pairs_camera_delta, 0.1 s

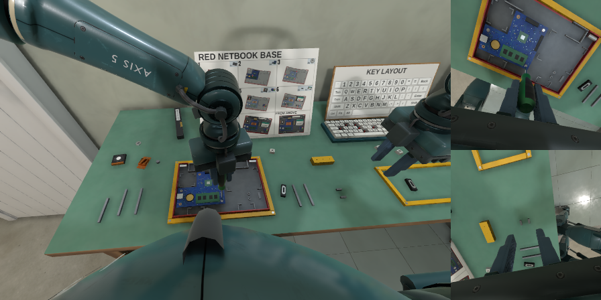R 366 32 407, 0 67 74, 9 74 -66, 34. L -9 63 409, 0 67 75, 96 -22 20, 22. Base. Head -5 48. Camera 1299, 0 -67 -74

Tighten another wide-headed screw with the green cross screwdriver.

R: position x=+0 y=+0 z=+0 | L: position x=-2 y=+1 z=+2 rotation rx=+0.0 ry=+20.4 rz=+22.6 grip=-22 | base forward=+0 left=+0 turn_left=+0.0
